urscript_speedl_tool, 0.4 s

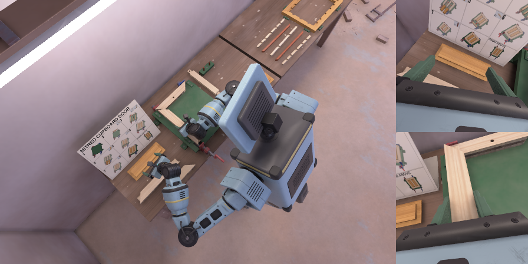R -155 1425 614, -55 66 51, 67 0 74, 48. L -305 1356 347, -66 67 35, 47 -1 88, 110. Base. Camera 2360, -3 93 37, 100 3 0

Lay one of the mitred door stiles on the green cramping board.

speedl(in_tool([-0.049, -0.001, 0.040, 0.00, -0.02, 0.00]), a=5) # right
rq_move(172) # right
speedl(in_tool([0.000, 0.000, 0.000, 0.00, 0.00, 0.00]), a=5) # left
rq_move(0) # left
set_base([0.000, 0.000, 0.000])
